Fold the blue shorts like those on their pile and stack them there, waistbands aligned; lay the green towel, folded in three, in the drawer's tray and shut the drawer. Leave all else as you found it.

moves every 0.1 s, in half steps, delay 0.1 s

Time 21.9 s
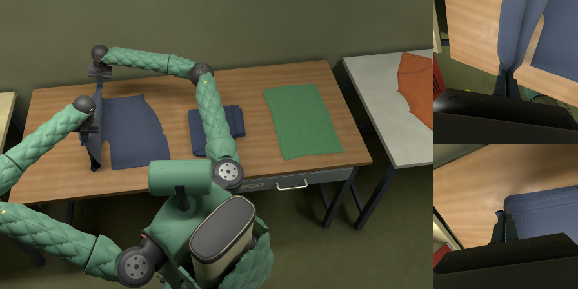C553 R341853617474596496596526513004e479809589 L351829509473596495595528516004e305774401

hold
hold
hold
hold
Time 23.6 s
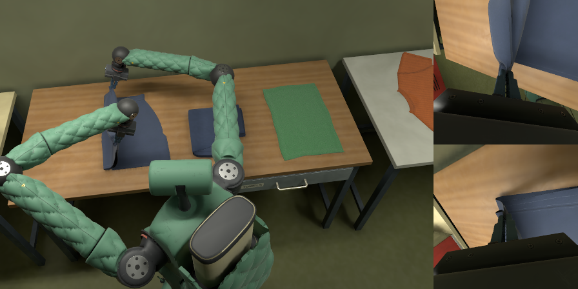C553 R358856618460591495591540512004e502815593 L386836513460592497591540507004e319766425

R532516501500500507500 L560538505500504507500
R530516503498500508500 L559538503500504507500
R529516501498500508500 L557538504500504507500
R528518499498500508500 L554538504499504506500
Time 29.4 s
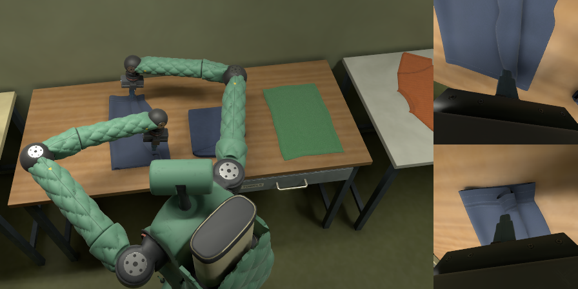C553 R380867611480598496595520524000e516816593 L417867526480598497596520519000e328789455

R483498454504494481500 L453500530504488481500
R483500454504494483500 L454502529504490483500e468538475
R484500456505494485500 L454502529502492485500
R486500462503496486500 L460500527503492486500
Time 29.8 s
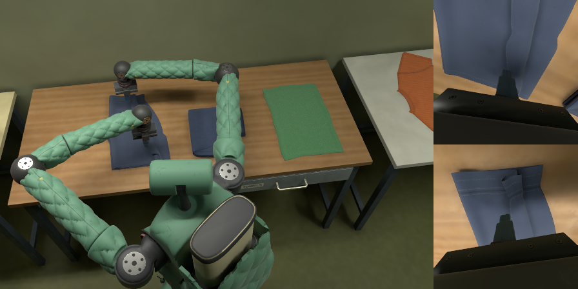C553 R377868602494600499596507528000e507812593 L408868532494600499596506528000e320797448

R491498475502498492500 L475498516
hold
hold
hold
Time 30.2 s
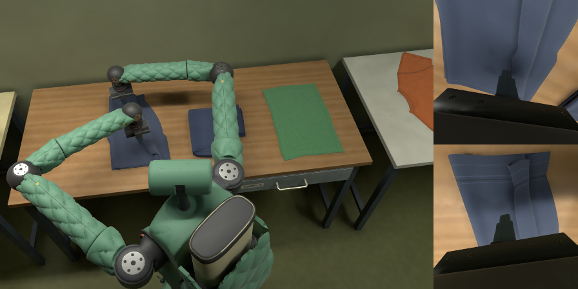C553 R375868597500600500595500530000e502811593 L402868536500600500595500531000e317800445

R507514489 L495516484
R514532482499498498500 L491532475
R512540485 L493540478
R505536492 L498536489
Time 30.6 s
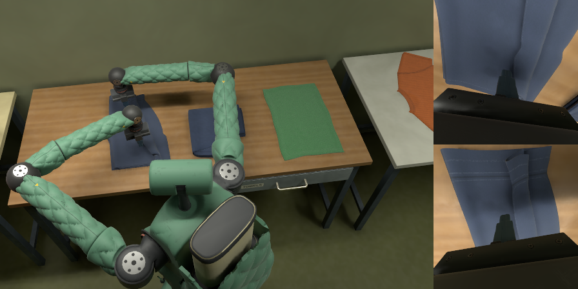C553 R376872595500600500595500531000e503813593 L401872534500600500595500531000e315802443

R502528496 L501530497
R503518498 L503520498
R510508501 L512508500
R519502504 L521502503
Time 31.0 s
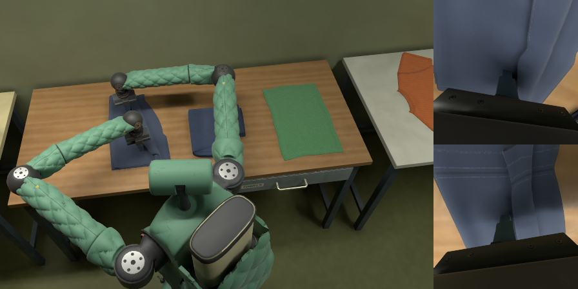C553 R377878595500600500595500531000e504816593 L401879533500600500595500531000e314806443

R525498506e514504500 L528498506
R528498506e519502500 L528498506
R526496507 L525496506
R525496506 L525496506e515502521
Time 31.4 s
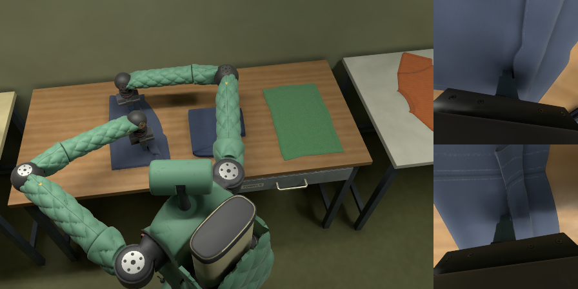C553 R382879596500600500595500531000e508816593 L406879535500600500595500531000e317806447

R525496506 L526498507
R528496506 L528498506
R526496507 L528498506
R526496507 L527496505
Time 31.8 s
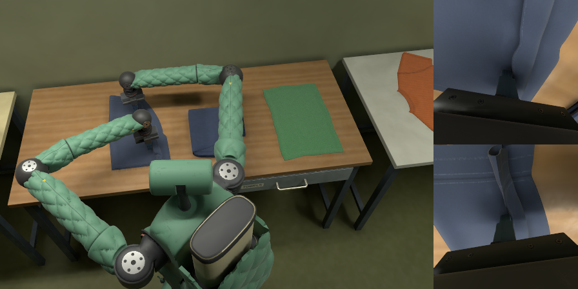C553 R387879598500600500595500531000e513816593 L411879536500600500595500531000e320805451

R525496506 L525496506
R525496506 L525496506
R525496506 L528498506
R526496507 L528498506
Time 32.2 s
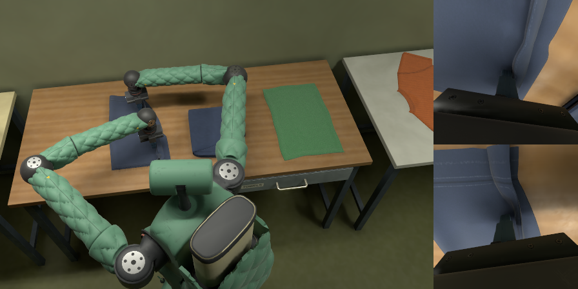C553 R392879600500600500595500531000e518817593 L417879538500600500595500531000e324805455

R526496507 L525498506
R525496506 L525496506
R525496506 L527496505
R528496506 L528498506
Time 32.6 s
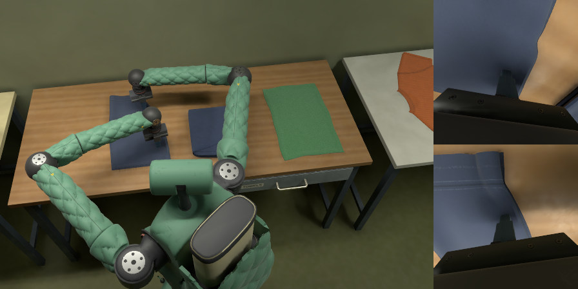C553 R397879602500600500595500531000e523817592 L421879540500600500595500531000e327806459

R528496506 L526498507
R525496506e515500498 L525496506
R519488504 L521488503
R515476502 L515478502
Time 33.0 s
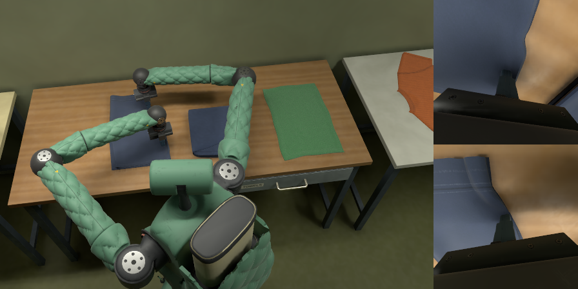C553 R403879604500600500595500531000e529818591 L427879542500600500595500531000e331806463

R512464500 L510464501
R507458500 L506458499
R502454499 L503454498
R501458497 L502460499e506484501
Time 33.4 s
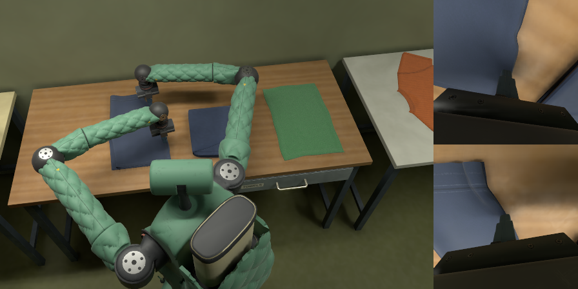C553 R405873605500600500595500531000e531816591 L430873542500600500595500531000e332803464

R501470497 L499472498
hold
hold
hold
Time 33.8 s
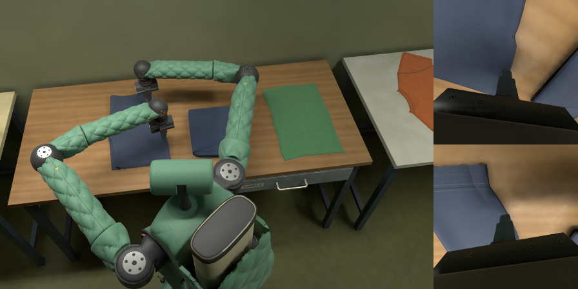C553 R406868605500600500595500531000e531814591 L430868542500600500595500531000e333799463

R503494498500494500500 L479494492500492500500
R506490499501486502500 L455490488500484500500
R509486499501480502500 L438486484500478500500
R510486496500478500500 L436488484500478500500
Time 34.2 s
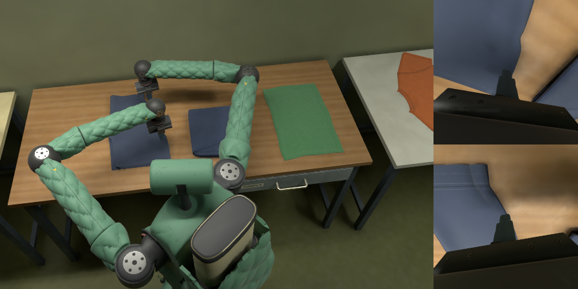C553 R406867605500600500593500536000e532814590 L426867542500600500593500536000e330799460

R511488495500478500500 L432488486500476500500
R510488494500478500500 L432490489500474500500
R512488493500476500500 L432490489500474500500
R511488488500474500540e502498499 L430490490500472500540
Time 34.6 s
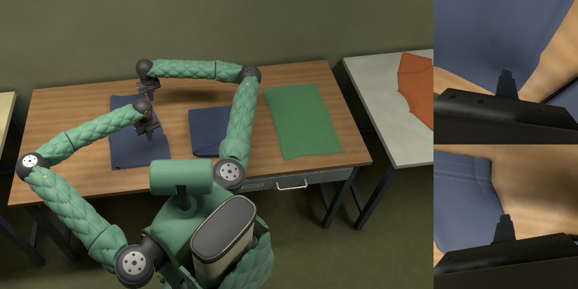C553 R408865605500600500587500550000e534815590 L412865539500600500586500552000e322798451

R510490486500472500540 L428490491500470500540e475496464
R509490485502472499540 L430490494500470500540e476498465
R511492484500472500540 L437490497500470500540
R510494482500470500536 L441494499500468500540
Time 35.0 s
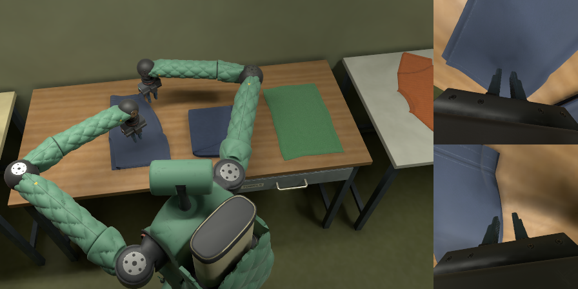C553 R410864602500600500575500566038e536814589 L397864538500600500573500568029e316796442

R509496480500470500500 L444494504500468500526
R507496474500470500500 L450496507500468500500
R509498469500470500500 L454498510500466500500
R508498464500470500500 L459498514501466502500
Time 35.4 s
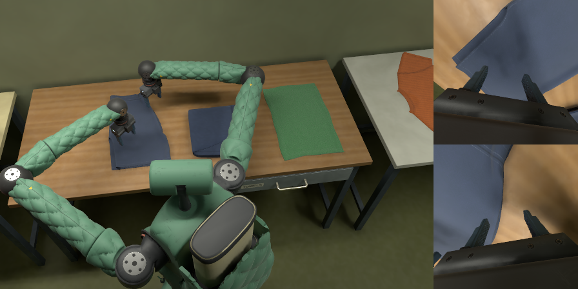C553 R412864599500600500562500579074e538815589 L387863539501600500558500581074e312796436

R509498461500470500500 L461498517501468502500
R510500456500470500500 L464500518500468500500
R509502450500470500500 L464504518500468500500e504506510
R508502445500472500500 L465504520500468500500e505506511
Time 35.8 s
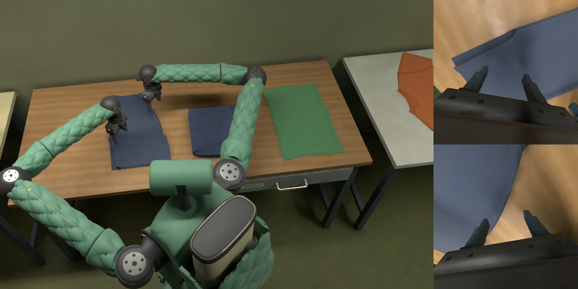C553 R414864591500600500541500591074e540815589 L377864542500600500535500594074e311796435

R507502444500472500500 L467504523501470502500e507506515
R507504444500474500500 L472504522500472500500e508510516
R506506442500474500500e494500501 L474506523500472500500
R506506442500476500500 L476506522500474500500
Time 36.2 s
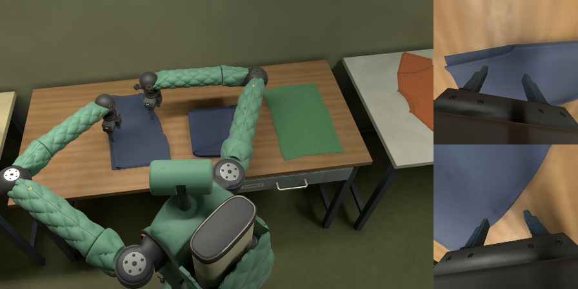C553 R416865581500600500522500598074e542816588 L370865547500600500513500599074e312796436

R505504445500478500500 L479506523501476502500
R505506445500478500500 L482506523501476502500
R505506447500480500500 L486506523500478500500
R504504453500482500500 L489506521502482499500
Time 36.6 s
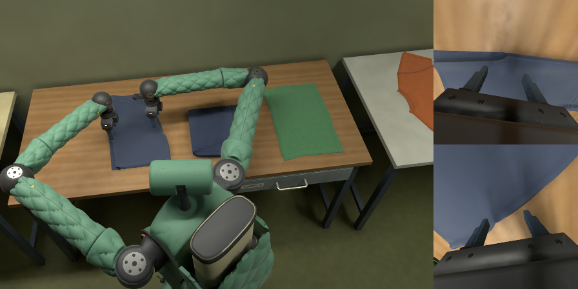C553 R417867569500600500505500600074e542816588 L366867553500600500495500600074e313796438

R501502471 L495502510503490501500
L497498502501496502500
hold
R501496497
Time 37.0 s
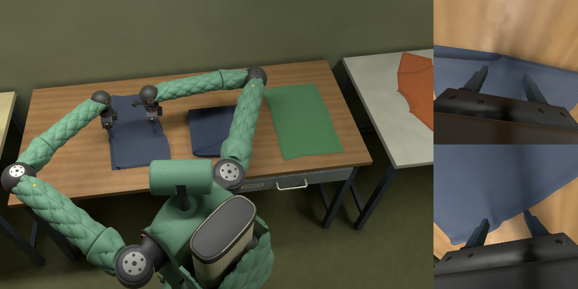C553 R417869563500600500497500600074e541816589 L364868556500600500486500599074e314797440

R501498497 L501500497
R498508497 L503508498
R498518497499498498500 L503518498
R496526498 L506526499
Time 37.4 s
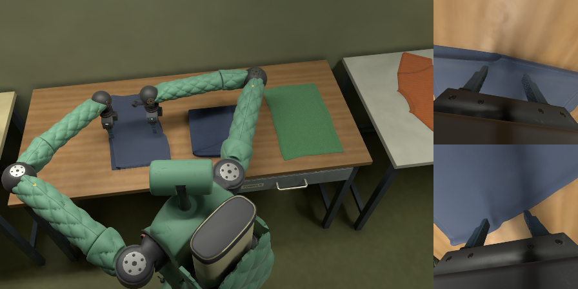C553 R417870563500600500497500600074e541816589 L365870556500600500486500599074e314798440

R496528498 L506530499
R495528496e490506504 L506528499
R497524495 L505524497
R498512497 L502512496
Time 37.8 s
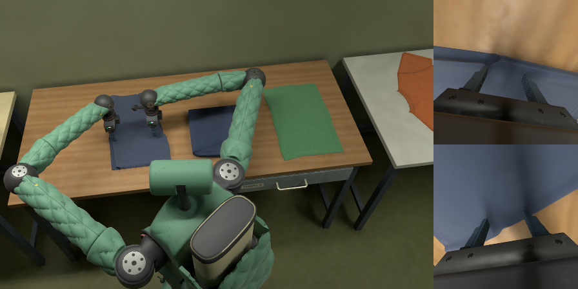C553 R416876563500600499496501600074e540818589 L366876556500600500486500599074e314801441

hold
hold
L501498497
hold
R501500497 L501500497
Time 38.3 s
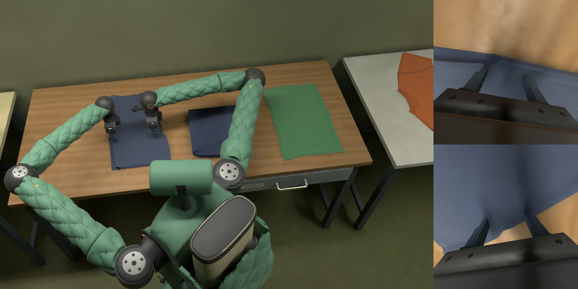C553 R416878563500600500496500600074e539818589 L366878556500600500486500599074e314802442

R501502497 L501502497
R501504497 L501504497
R501504497 L501506497
R501504497 L501506497
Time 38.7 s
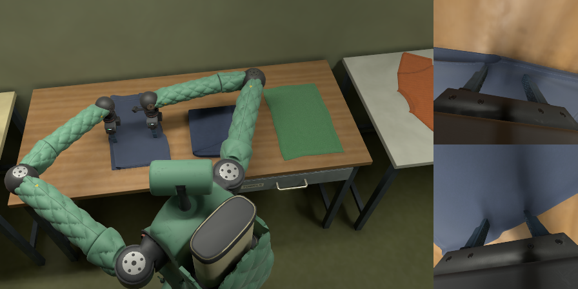C553 R416879563500600500496500600074e539819589 L366879556500600500486500599074e314803442

R501504497 L501504497
R501504497 L501504497
R501504497
R501504497
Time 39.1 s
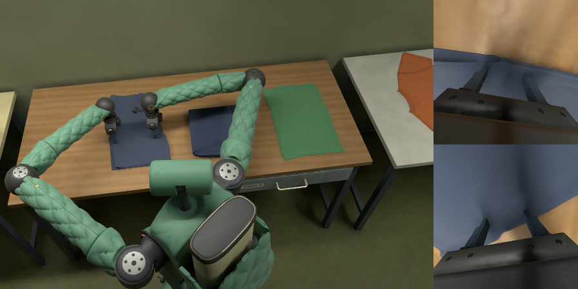C553 R416880563500600500496500600074e539819589 L366880556500600500486500599074e314803442

hold
L501504497
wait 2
R501504497500500500492 L501504497500498500492
hold
R501502497
hold
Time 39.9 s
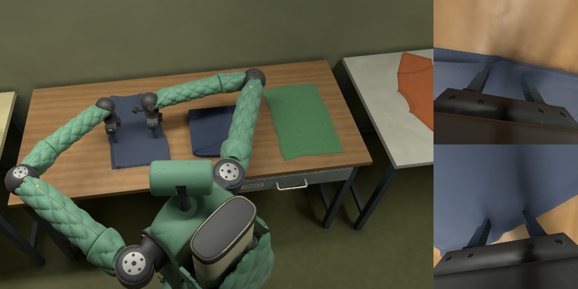C553 R416880563500600500496500600066e539819589 L366880556500600500486500599066e314803442

R501504497499500498494 L501504497499500498494
hold
R501502497500500500493 L499504498500500500494
hold
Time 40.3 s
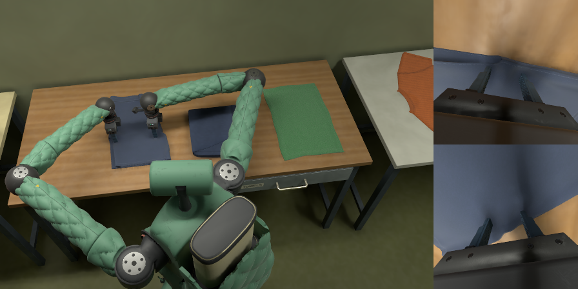C553 R416880563500600500496500600061e539819589 L366880556500600500486500599061e314804442

R501504497500500500494 L501504497500500500493
hold
R501502497500500500493 L500506496500500500494
hold
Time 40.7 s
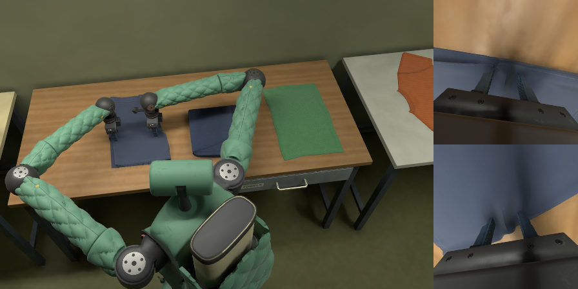C553 R416880563500600500496500600049e539819589 L366880556500600500486500599049e314804442

R501502497499500498494 L500504496500500500493
R501504497
R501504497500500500493 L499504498500500500493
hold
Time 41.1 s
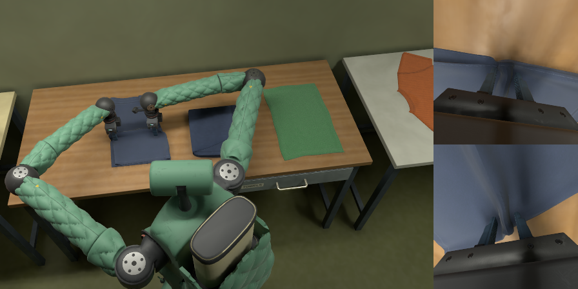C553 R416880563500600499496501600037e539819589 L366880556500600500486500599037e314803442

R501502497500500500493 L501506497500500500493
hold
R499504498500500500494 L498506497500500500493
L498504497
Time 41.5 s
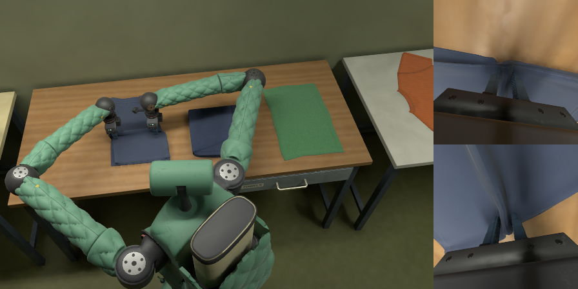C553 R416880563500600499496501600025e539819589 L366880556500600500486500599025e314803442

R502504499500500500490 L499504498500500500490
R502502499500500500490 L499506498500500500490
R502504499502500499494 L501506497500500500494
R501504497502500499494 L500504496500500500494
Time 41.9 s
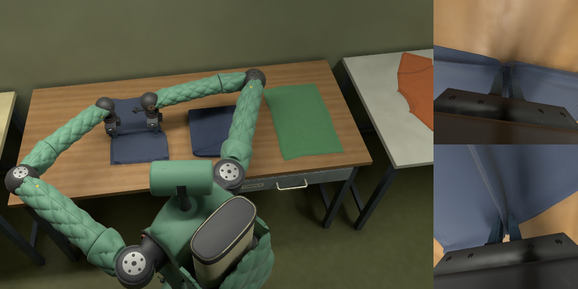C553 R416880563500600499496501600012e539820589 L366879556500600500486500599013e314803442

L498506497500500500495
L499504498500500500495
R502502499 L501504497500500500495
hold
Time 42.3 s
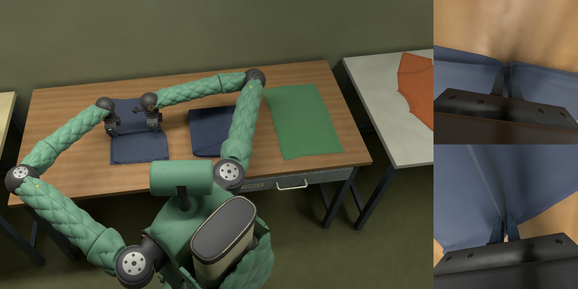C553 R416880563500600500496500600008e539819589 L366879556500600500486500599010e314803442

hold
R501504497
hold
hold
R501502497
hold
hold
R502504499
hold
hold
R501502497 L499504498
hold
hold
R502504499
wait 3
R501502497
hold
R501504497
hold
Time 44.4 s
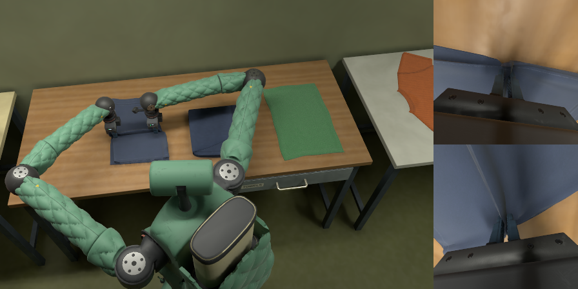C553 R416880563500600500496500600008e539820589 L366879556500600500486500599010e314803442

hold
hold
hold
hold
R502502499
hold
hold
R501504497
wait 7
R501502497
hold
hold
R502504499
hold
hold
hold
R501502497
hold
R501504497 L500506496
hold
hold
hold
hold
R502492499 L499494498
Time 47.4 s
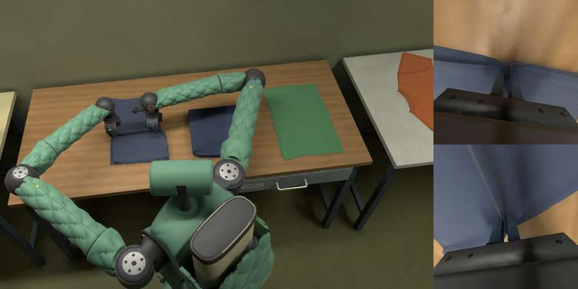C553 R416880563500600500496500600008e539820589 L366879556500600500486500599010e314803442

R502480499 L499482498
R501470497 L501472497
R501464497 L500466496
R501460497 L500460496
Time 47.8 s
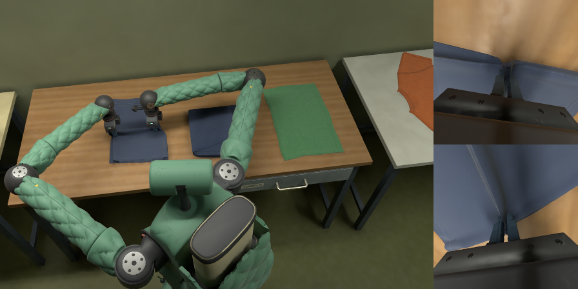C553 R416876563500600500496500600008e539819589 L366876556500600500486500599008e314802442

R501460497 L499460498
R499458498 L499458498
R499456498 L499456498
R502452499e493482500 L499452498
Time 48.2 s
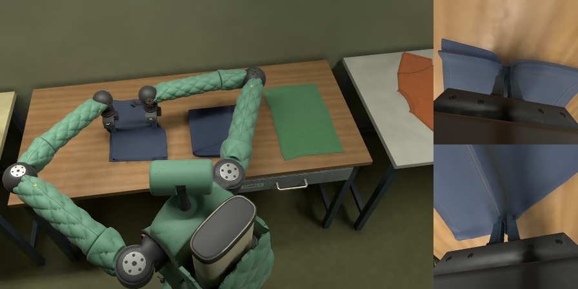C553 R416869563500600500496500600008e539817589 L366869556500600500486500599008e314799441

R501452497 L501452497
R501450497 L501452497
R501450497499500498500 L501450497
R500446500 L499446498
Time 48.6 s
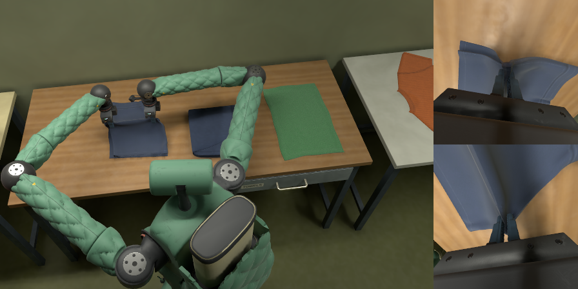C553 R416859563500600500496500600008e539813589 L366859556500600500486500599008e315794440

R500446500 L499446498e513480509
R501446497 L499446498
R501446497 L501446497
R501444497e490480499 L499444498
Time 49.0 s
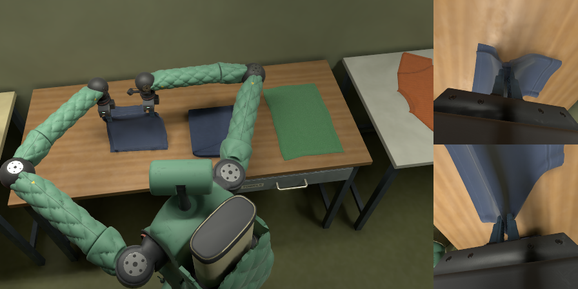C553 R416848563500600499496501600008e538810588 L366848556500600500486500599008e317789439

R499444498 L499446498
R501446497 L501446497
R502448499 L501446497
R502446499 L499446498
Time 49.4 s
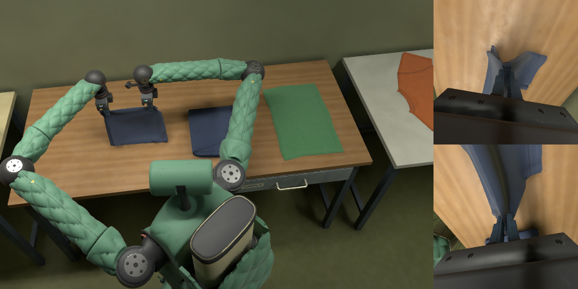C553 R416837564500600499496501600008e537806588 L366837557500600500486500599008e318784439

R501448497 L499448498
R501448497e487482499 L501448497e514482510
R501450497e487480499 L500450496
R501452497 L498452497
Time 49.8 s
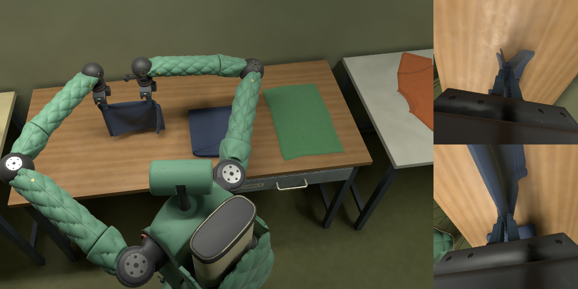C553 R416829564500600499496501600008e536802588 L366829557500600500486500599008e320779438

R501456497 L499456498
R499456498 L499456498
R501458497 L501460497
R501460497 L501460497
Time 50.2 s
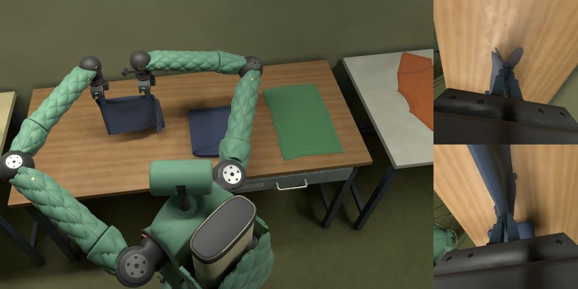C553 R416820564500600499496501600008e534799587 L365820557500600500486500599008e322776438

R501462497 L501462497
R501466497 L501464497
R501468497e490488499 L500470496
R501480497 L500480496
